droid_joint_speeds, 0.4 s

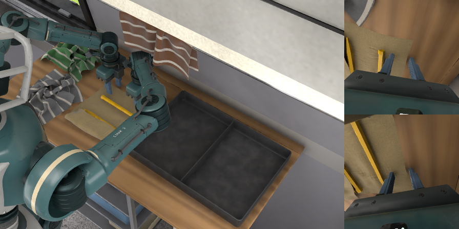R joints 88 6 -108 57 99 -75 -39, 552 -28 18, -3 0 -100, 100 -1 -3, 40. L joints 92 17 -114 68 103 -71 -42, 548 104 21, -3 0 -100, 100 -1 -3, 40. Torso joints 381. Base. Camera -255 -763 1290, 51 38 -78, 60 -80 0

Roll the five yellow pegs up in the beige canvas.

[-0.01, -0.01, 0.00, -0.01, 0.00, 0.00, -0.01, 0.64, -0.01, 0.00, 0.00, -0.02, 0.00, 0.01, -0.01, 0.64, 0.000, 0.000, 0.000, 0.000]
